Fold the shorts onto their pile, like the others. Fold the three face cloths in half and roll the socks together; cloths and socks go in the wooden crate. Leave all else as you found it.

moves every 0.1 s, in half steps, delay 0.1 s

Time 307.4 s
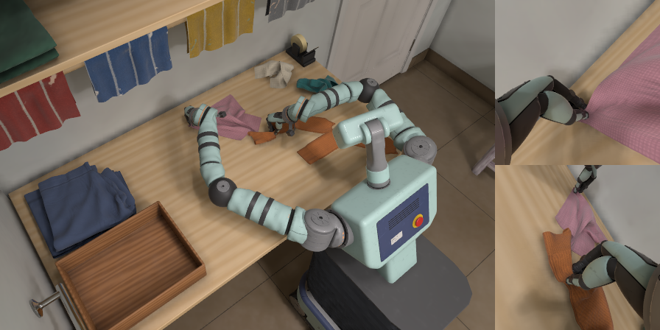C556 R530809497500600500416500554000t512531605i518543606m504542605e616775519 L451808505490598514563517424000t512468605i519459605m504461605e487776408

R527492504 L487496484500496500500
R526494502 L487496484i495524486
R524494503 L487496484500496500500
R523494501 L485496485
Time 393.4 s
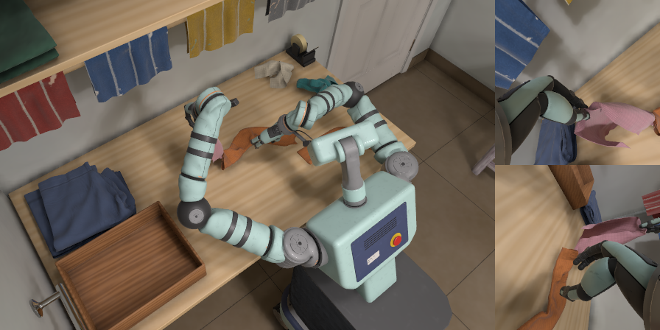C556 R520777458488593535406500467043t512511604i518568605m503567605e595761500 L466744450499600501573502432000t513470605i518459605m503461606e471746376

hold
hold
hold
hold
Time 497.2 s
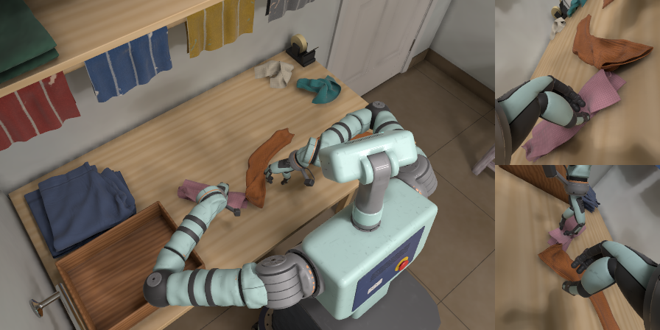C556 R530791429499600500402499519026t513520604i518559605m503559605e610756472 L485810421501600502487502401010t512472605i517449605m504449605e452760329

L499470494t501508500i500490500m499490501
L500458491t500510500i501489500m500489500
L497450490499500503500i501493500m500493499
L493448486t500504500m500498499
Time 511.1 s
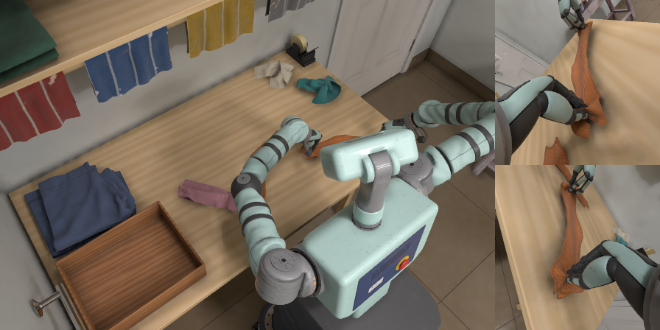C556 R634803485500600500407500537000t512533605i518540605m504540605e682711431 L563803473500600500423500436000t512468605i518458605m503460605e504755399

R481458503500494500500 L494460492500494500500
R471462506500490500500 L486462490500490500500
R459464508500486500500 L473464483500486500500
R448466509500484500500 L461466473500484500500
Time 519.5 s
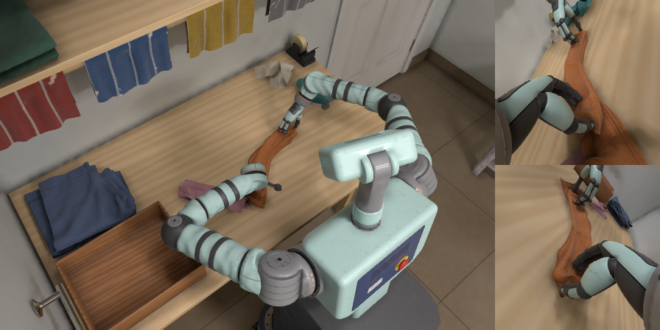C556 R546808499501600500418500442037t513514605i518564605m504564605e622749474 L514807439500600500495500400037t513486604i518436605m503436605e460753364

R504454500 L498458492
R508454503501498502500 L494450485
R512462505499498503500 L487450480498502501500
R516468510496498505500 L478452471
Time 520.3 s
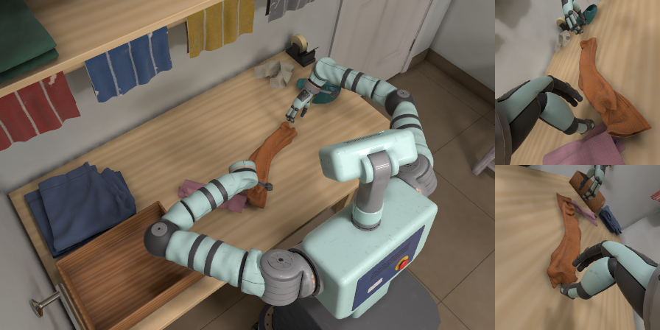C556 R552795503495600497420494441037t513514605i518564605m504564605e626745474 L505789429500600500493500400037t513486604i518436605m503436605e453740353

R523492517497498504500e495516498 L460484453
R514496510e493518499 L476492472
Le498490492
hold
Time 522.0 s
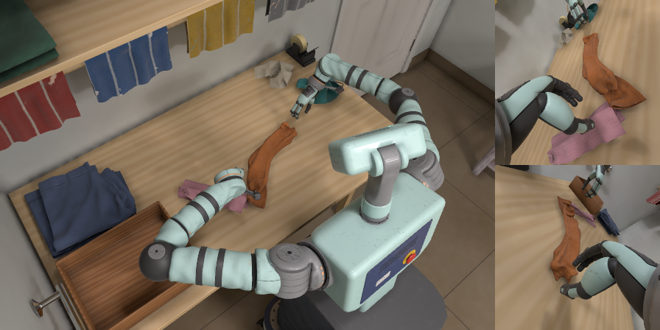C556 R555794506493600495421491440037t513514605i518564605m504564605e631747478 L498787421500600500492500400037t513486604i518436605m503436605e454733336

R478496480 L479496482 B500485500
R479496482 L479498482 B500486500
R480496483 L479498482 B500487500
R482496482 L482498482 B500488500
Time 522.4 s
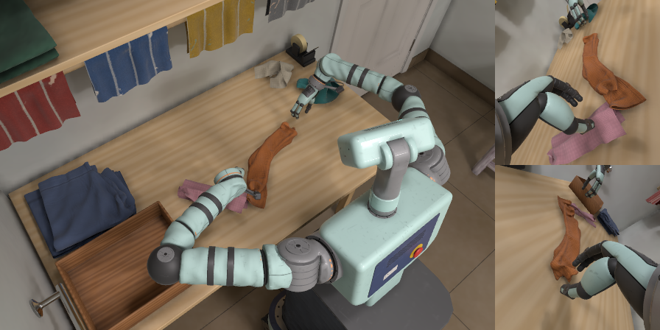C556 R555795507493600495421491440037t513514605i518564605m504564605e634748482 L498787421500600500492500400037t513486604i518436605m503436605e459731334

R485496483 L485498485 B500490500
R489498488 L487496489 B500492500
R491498491 L491496491 B500494500
R494496492 L495498494 B500496500
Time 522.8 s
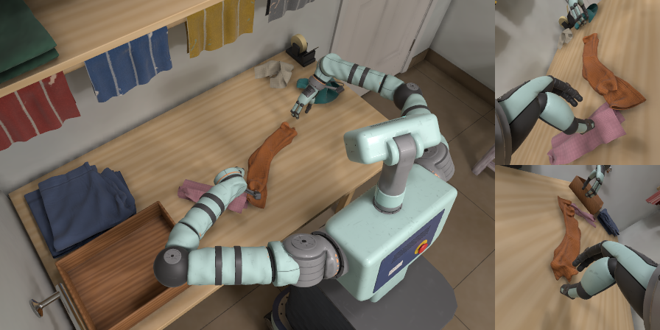C556 R556795507493600495421491440037t513514605i518564605m504564605e636748485 L498787421500600500492500400037t513486604i518436605m503436605e463730332

hold
hold
R497496495i500501500m500501500
R487500489502498499500t500494500i500506500m500506500
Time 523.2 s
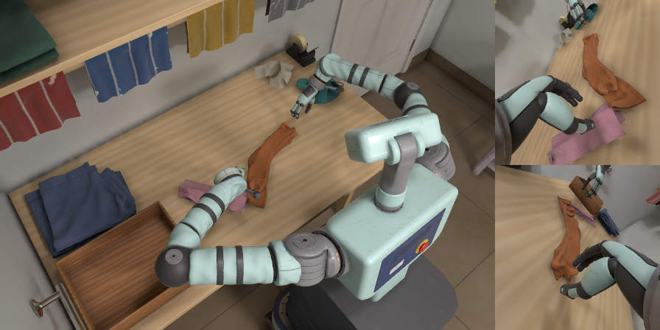C556 R555794507493600495421491440037t513514605i518564605m504564605e637748486 L498787421500600500492500400037t513486604i518436605m503436605e464730332

R476502481503494496500t500489500i500512500m500512500
R469508475503492494500t500484500i500516500m500516500
R468514474505492493500
R472518476506490495500
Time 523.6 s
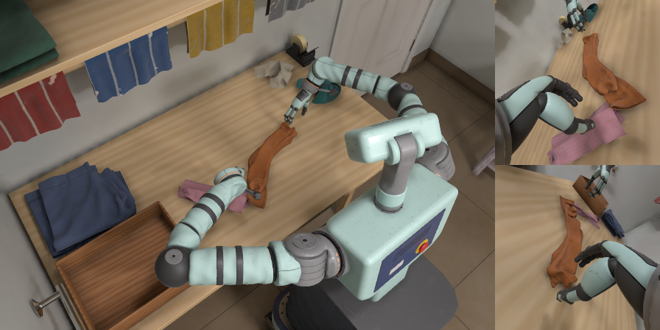C556 R550797503497600497423495436063t513502605i518578605m504577606e632749486 L498787421500600500492500400037t513486604i518436605m503436605e464730332

R477522478504490495500
R485528485503494496500
R493530490
R496530493502500499500
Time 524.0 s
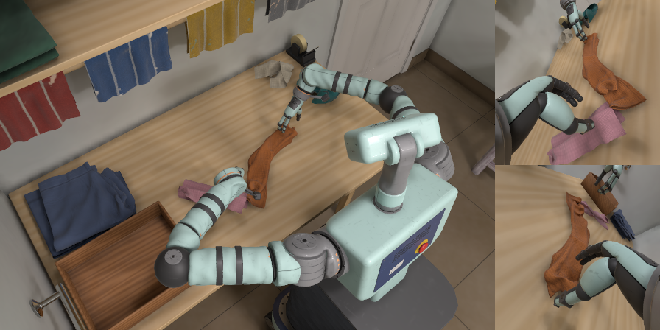C556 R545803499500600499427500432071t513497605i518581605m504581605e625751485 L498787421500600500492500400037t513486604i518436605m503436605e464730332

R500526496
R501514497
hold
hold
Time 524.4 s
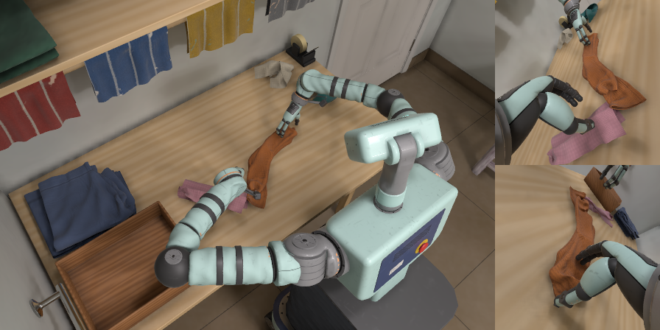C556 R544808498500600500427500432071t513497605i518581605m504581605e624754484 L498787421500600500492500400037t513486604i518436605m503436605e464730332

hold
hold
R504498498
R504498500
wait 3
R501500497
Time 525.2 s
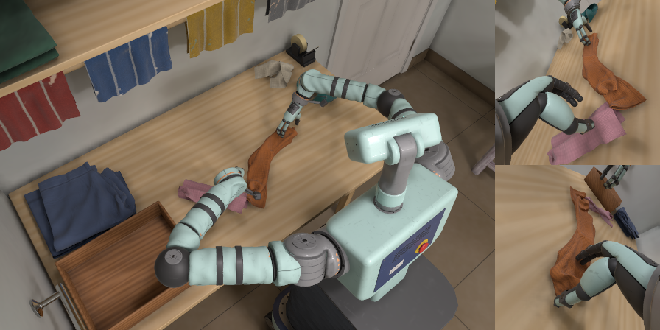C556 R545808499500600500427500432071t513497605i518581605m504581605e624754484 L498787421500600500492500400037t513486604i518436605m503436605e464730332

R501508497
R502510499
R502506499
hold
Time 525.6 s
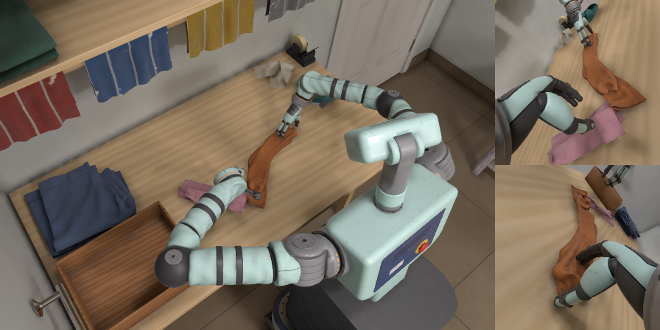C556 R545810499500600500427500432071t513497605i518581605m504581605e624755484 L498787421500600500492500400037t513486604i518436605m503436605e464730332

R503500496
Rm500501500
R502500499m500501500
hold
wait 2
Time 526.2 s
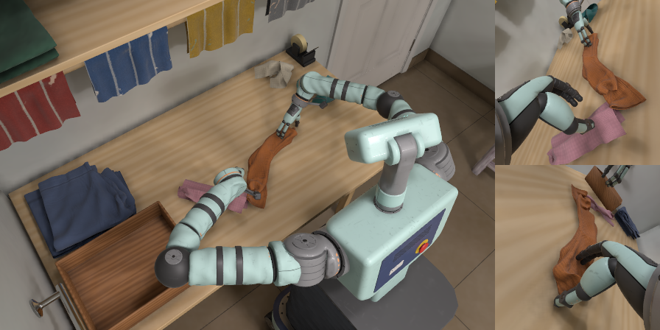C556 R545810499500600500427500432072t513497605i518582605m504582605e624756484 L498787421500600500492500400037t513486604i518436605m503436605e464730332

hold
R501500497500498500500t500504500i500495500m500495500
R500500496498498501500
R498498496499500503500t500504500i500494500m500495500
R498498496497500504500t500504500i500494500m500495500
R499498494t500504500i500494500m500495500
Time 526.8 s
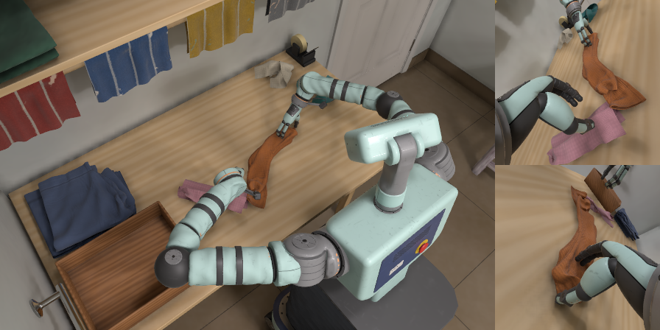C556 R544810498499600499427498431064t513501605i518577605m504578605e624756483 L498787421500600500492500400037t513486604i518436605m503436605e464730332

R499500494496500502500t500504500i500494500m500495500
R500500496t499504500i500494500m500495500
R497500495t500504500i500495500m500495500
R497502495501500502500t500504500i500495500m500495500
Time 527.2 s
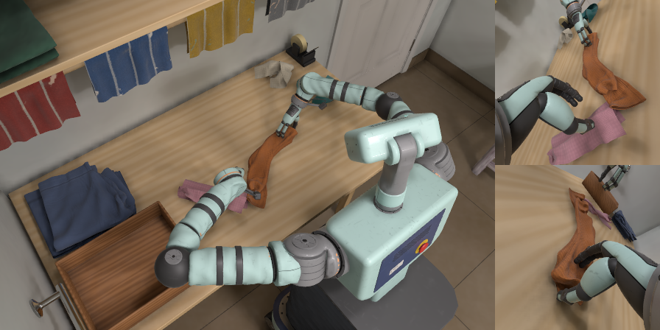C556 R543810497497600496427495431054t513505605i518570605m504572605e623757483 L498787421500600500492500400037t513486604i518436605m503436605e464730332

R498502496t500504500i500495500m500495500
R500502496t500504500i500495500m500496500
R497502495t500504500i500495500m500495500
R497500495t500505500i500495500
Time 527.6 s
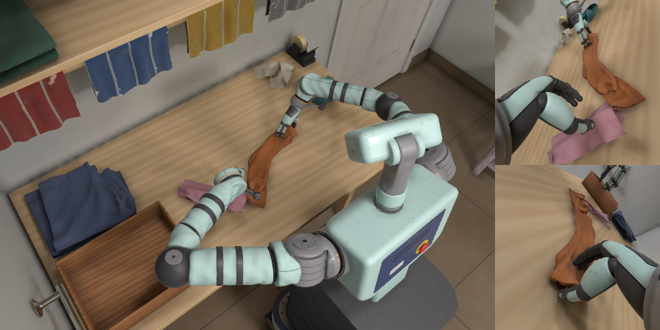C556 R543810496496600497428495431046t512507605i518565605m504566605e623757483 L498787421500600500492500400037t513486604i518436605m503436605e464730332

R498502496i500495500m500496500
R498502496t500505500i500495500m500496500
R499502494t500505500i500495500m500496501
R499500494t500505500i500495500m500496501
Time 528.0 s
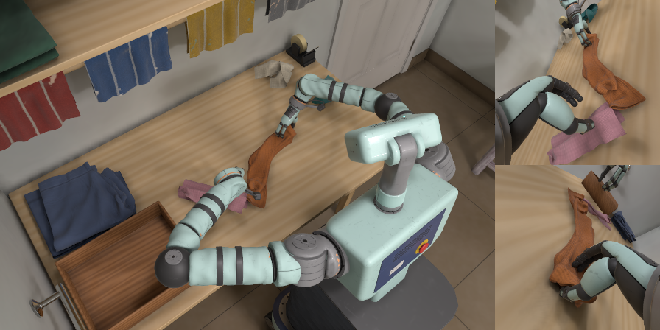C556 R541810496496600497428495431037t512511605i518560605m504562605e622758483 L498787421500600500492500400037t513486604i518436605m503436605e464730332

R498500496t501505500i500495500m500496500
R498502496t500505500i500495500m500495500
R500502496t500505500i500495500m500495500
R499500494t500505500i500495500m500496500
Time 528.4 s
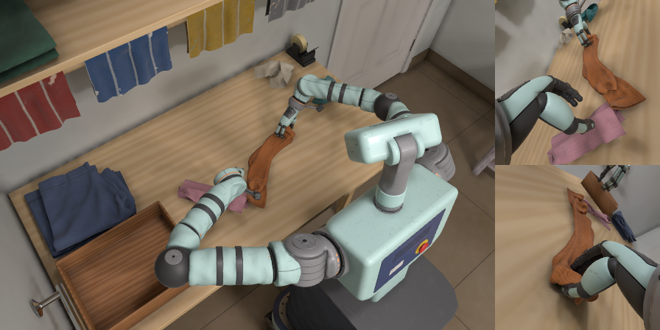C556 R541810495496600497427495431027t513516605i518555605m504556605e622758483 L498787421500600500492500400037t513486604i518436605m503436605e464730332

Rt500506500i500494500m500495500
R498502496t500506500i500494500m500495500
R497502495t500506500i500494500
R499502494t500506500i500493500m500495500
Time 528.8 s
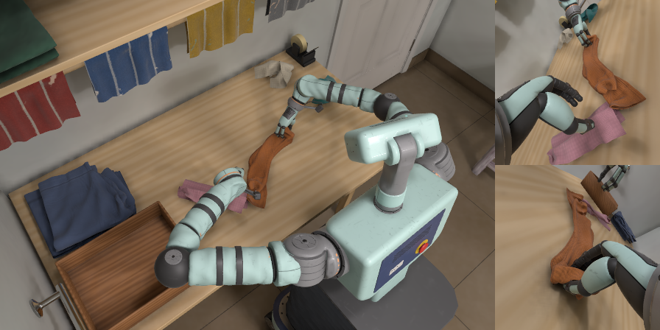C556 R540810494496600497428495431016t513522605i518549606m504551605e622758483 L498787421500600500492500400037t513486604i518436605m503436605e464730332

R500502496t500506499i500493499m500495500
R500502496t500507499i500493498m500495500
Rt500507500i500494498m500495500
Rt500503500m500495500
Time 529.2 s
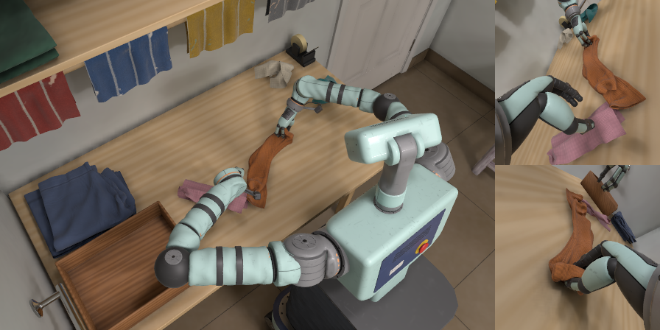C556 R539810493496600497428495431005t513526605i518543606m504546605e621758483 L498787421500600500492500400037t513486604i518436605m503436605e464730332

Rt500501499i499500500m500495500
R503502501t500510498i499497499m500498499
Rt502523492i498488495m500494496
Rt504534485i498480490m501491494
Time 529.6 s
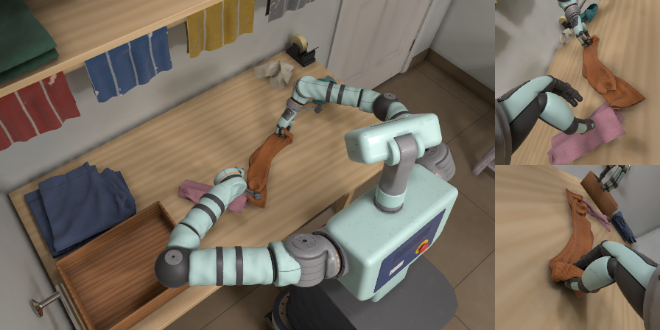C556 R539810493496600497428495431004t513526605i518542605m503543606e621758483 L498787421500600500492500400037t513486604i518436605m503436605e464730332

Rt505538480i498476487m501488493
hold
hold
hold
R501494497505500493500
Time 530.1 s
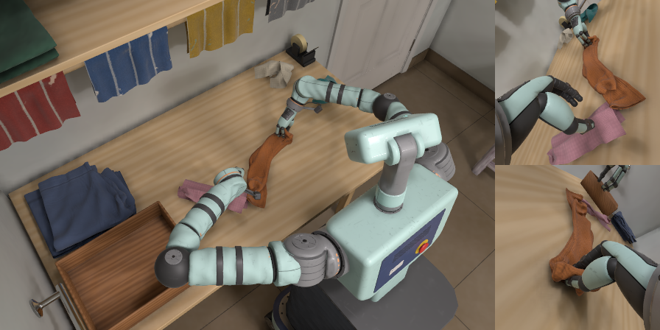C556 R539810493496600497428495431002t513528605i517542605m505543605e621758483 L498787421500600500492500400037t513486604i518436605m503436605e464730332

R500486496511500487500i497476486
R497480495517502485500m500487493
R496478493518502482500
R494478489518500479500
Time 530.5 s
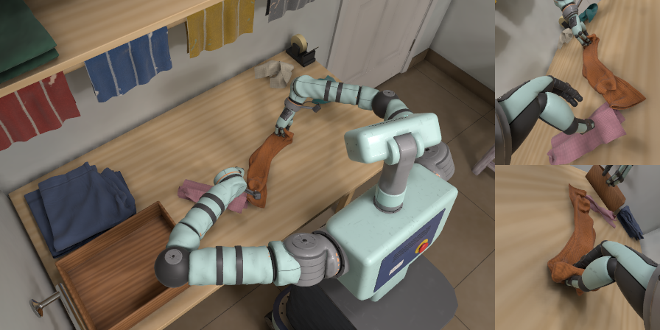C556 R539808493504600504427506432002t513528605i518542605m504543605e620754483 L498787421500600500492500400037t513486604i518436605m503436605e464730332

R494480489522500477500t505538480
R492484489523500475500
R492486489525500474500
R489488488525500474500
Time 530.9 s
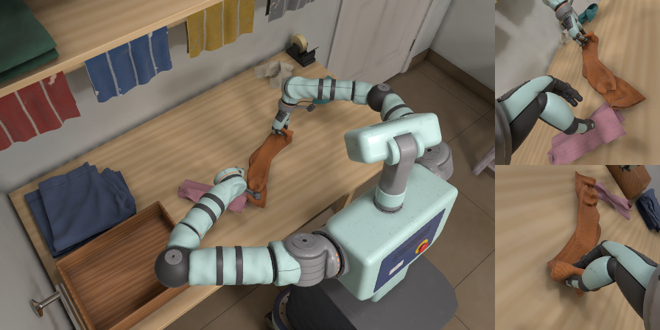C556 R537805491522596520430530435002t513528605i518541605m503543605e613747483 L498787421500600500492500400037t513486604i518436605m503436605e464730332

R488490486525500474500
R487494484526500475500
R487496484526500475500
R488498486523500475500t505539479
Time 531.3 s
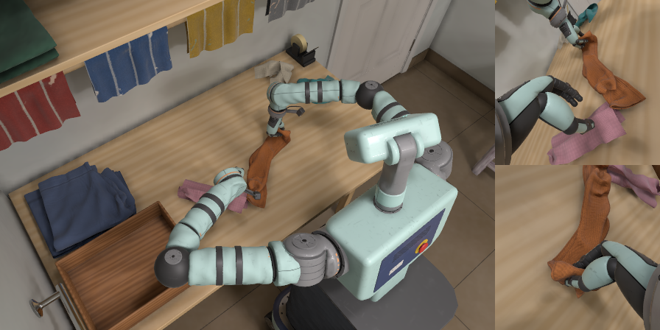C556 R535803489540584537439555443002t513528605i518541605m503543605e601741480 L498787421500600500492500400037t513486604i518436605m503436605e464730332

R490502485522500477500
R490504485521500480500
R491504487519500481500
R492504489518498482500
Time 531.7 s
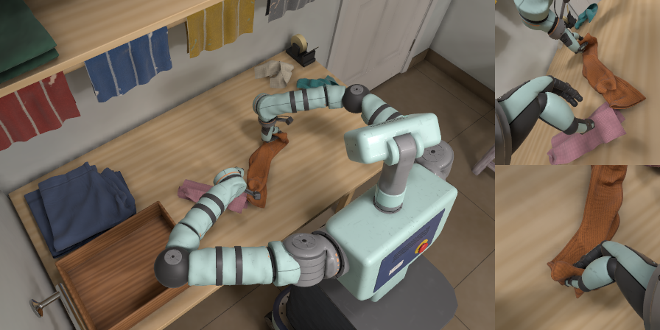C556 R532803487554568550451574454001t512528605i518541605m503542605e589739473 L498787421500600500492500400037t513486604i518436605m503436605e464730332

R494504489515498485500
R499502494508500494500
hold
R504498500500500500500
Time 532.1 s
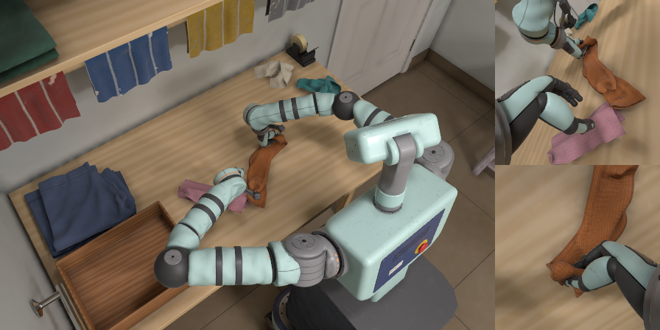C556 R531804485561556557459583462001t512528605i518541605m503542605e582740468 L498787421500600500492500400037t513486604i518436605m503436605e464730332

hold
hold
R501496497495500507500t505538480i497478487
R501496497489500513500t503526489i498489494m501497497
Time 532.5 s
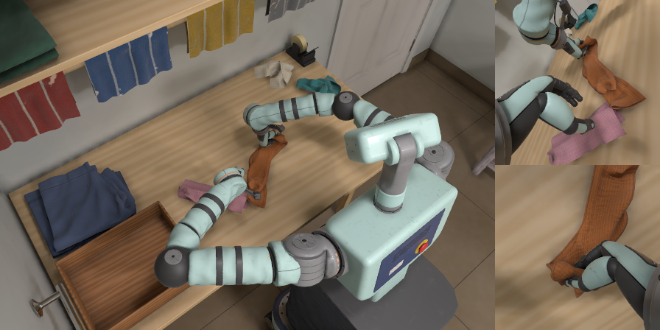C556 R531804485561556557459583462001t512528605i518541605m503542605e582740468 L498787421500600500492500400037t513486604i518436605m503436605e464730332

R502496499485500515500t501501498i500510500m501514500
R501496497482500518500t500482500i500527502m500526501
R500498496482500521500t500478500i498526501m501521500
R501496497480498522500t500480500i498521499m501516500e529504521
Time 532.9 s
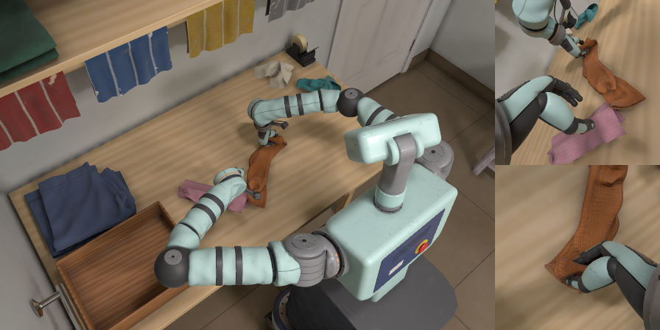C556 R530805484553568550450573453014t513526604i520551606m503555606e587741472 L498787421500600500492500400037t513486604i518436605m503436605e464730332

R501496497478498523500t500492499i498508498m500506499
R500498496476500524500
R500498496476500524500
R498498496477500525500
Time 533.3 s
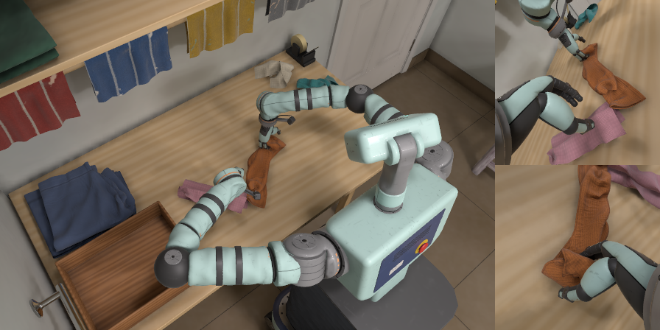C556 R529805483540584538439555442049t513509604i518570605m503569605e595742477 L498787421500600500492500400037t513486604i518436605m503436605e464730332

R500500496478500523500
R500500496478500523500i500499500
R500498496480500522500
R501498497482500518500t500501500
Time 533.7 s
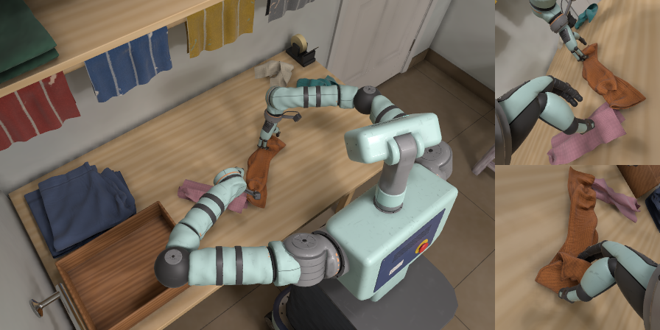C556 R527806482523595522431532435049t513508604i518570605m503570605e603747480 L498787421500600500492500400037t513486604i518436605m503436605e464730332

R501500497483500515500
R501500497487500514500
R501498497493502508500
hold
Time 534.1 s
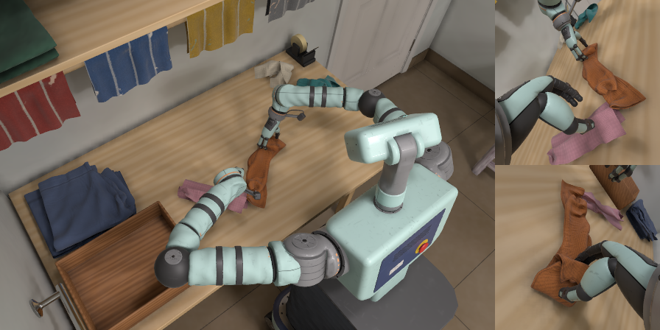C556 R527806481511599511428515432048t513509604i517569605m503570605e608752481 L498787421500600500492500400037t513486604i518436605m503436605e464730332

hold
R506498499500496500500t500498500i500502500m500502500
R507498501500492500500t500492500i500508500m500508500
R508496503500490500500t500487500i500513500m500513500
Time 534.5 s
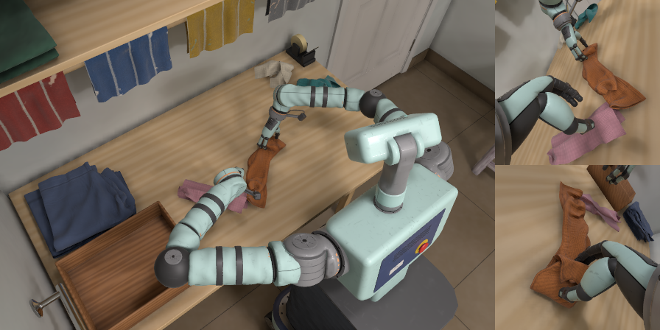C556 R527806481510599510428514432048t513509604i517570605m503570605e608752481 L498787421500600500492500400037t513486604i518436605m503436605e464730332

R511496503500490500500t500488500i500512500m500512500
R513496502500490500500
R511496503500490500500
R511496503500490500500
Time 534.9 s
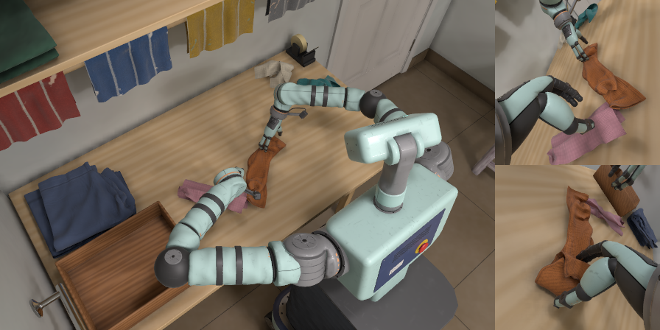C556 R528806482509599510434514426075t513496604i518584605m503583605e609752481 L498787421500600500492500400037t513486604i518436605m503436605e464730332

R508496503500492500500
R505496502500496500500
hold
hold
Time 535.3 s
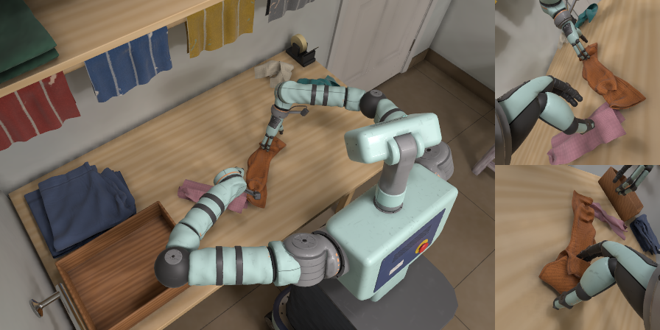C556 R530806483509599511438514422077t513495604i518584605m503584605e609752481 L498787421500600500492500400037t513486604i518436605m503436605e464730332

R503506501492500506500
R505514502482500514500
R505516502480500517500
R505514502481502516500
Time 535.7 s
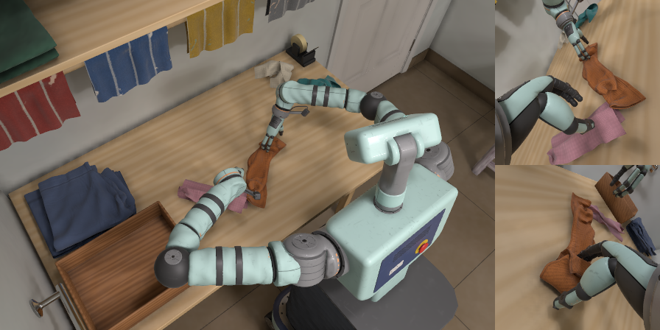C556 R530808483504600504438505422077t513495604i518584605m503584605e610755480 L498787421500600500492500400037t513486604i518436605m503436605e464730332

R504508500489500510500
hold
R502498499500500500500
hold
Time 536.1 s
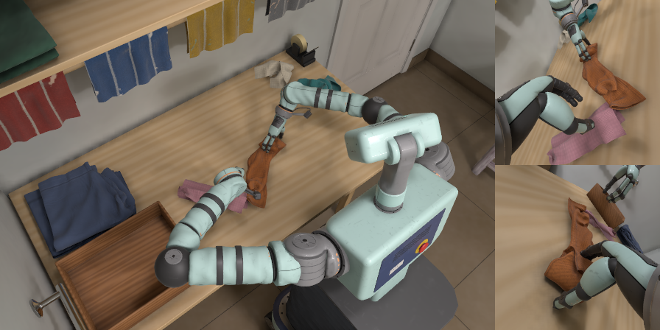C556 R530810483496600495438493422077t513495604i518584605m503584605e612760480 L498787421500600500492500400037t513486604i518436605m503436605e464730332

Rt500503500i500497500m501497500
R501496497t500509500i500491500m500491500
R497496495t500512500i500488500m500488500
R497498495t500512500i500488500m500488500
